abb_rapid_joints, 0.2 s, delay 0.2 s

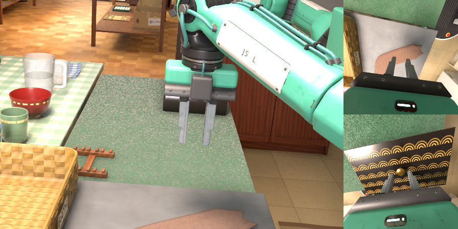R joints 123 84 -114 117 96 -94 33, 453 -461 839, 3 0 -100, 0 -100 0, 40. L joints 99 65 -78 114 102 -106 -38, 494 337 913, 0 0 -100, -100 0 0, 28. Torso joints 420. Base. Camera 550 1092 1229, -2 -94 -35, -100 -1 8
T_ROB_R: MoveAbsJ [122.7,83.9,-113.8,117.4,96.1,-94.4,33.2], vmax, fine, tool0;
T_ROB_R: g_MoveTo 40.1;
T_ROB_L: MoveAbsJ [98.8,64.7,-78.0,114.2,102.0,-106.2,-38.3], vmax, fine, tool0;
T_ROB_L: g_MoveTo 27.6;
Set_torso [420.3];
Set_base [0.0,0.0,0.0];

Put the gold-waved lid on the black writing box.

T_ROB_R: MoveAbsJ [124.6,82.7,-110.3,116.1,99.2,-99.1,33.4], vmax, fine, tool0;
Set_base [0.0,-0.1,0.0];
